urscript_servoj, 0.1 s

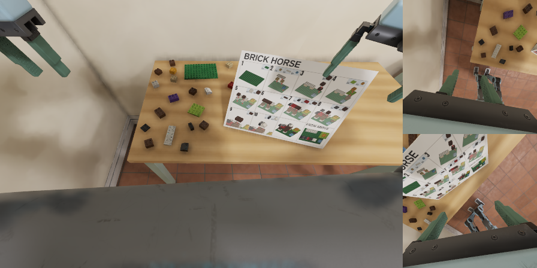R joints 134 68 -79 118 -71 110 -87, 400 -339 351, 0 0 -100, -65 -76 0, 110. L joints 141 57 -90 106 -72 105 -133, 460 301 360, 0 0 -100, -9 -100 0, 51. Torso joints 402. Base. Head -3 60. Camera 182 -3 550, 49 -3 -87, -5 -100 0
servoj([2.3429, 1.1944, -1.3818, 2.0512, -1.2424, 1.9231, -1.5130]) # right
rq_move(0) # right
servoj([2.4532, 0.9890, -1.5623, 1.8454, -1.2522, 1.8382, -2.3261]) # left
rq_move(137) # left
set_torso([0.402])
set_base([0.000, 0.000, 0.0000])
set_head([-0.0520, 1.0523])

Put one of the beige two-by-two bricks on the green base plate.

servoj([2.3427, 1.1948, -1.3819, 2.0509, -1.2429, 1.9229, -1.5138]) # right
servoj([2.4429, 1.0025, -1.5624, 1.8441, -1.2682, 1.8342, -2.3440]) # left
